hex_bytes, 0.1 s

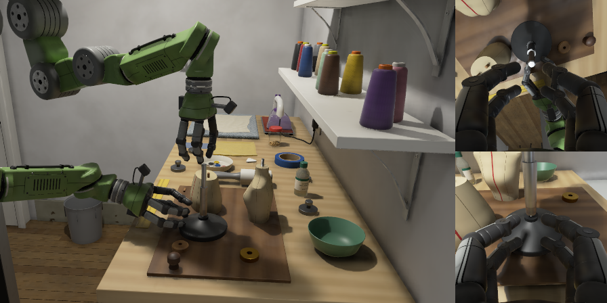R -95 453 827, 96 29 -5, -5 0 -100, 25, tips 18 -21 146, 18 21 147, -18 21 147, -18 -21 147. L -60 298 831, 0 100 0, -39 0 -92, 27, tips 18 22 147, 18 -22 147, -18 -22 147, -18 22 146. Base. Camera 1410, 1 33 94, 100 -4 0

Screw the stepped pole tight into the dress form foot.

800800800800800800CC5800800800800800800800800800800800800800801874800800800C72800800800800800800800800800800800800800800800
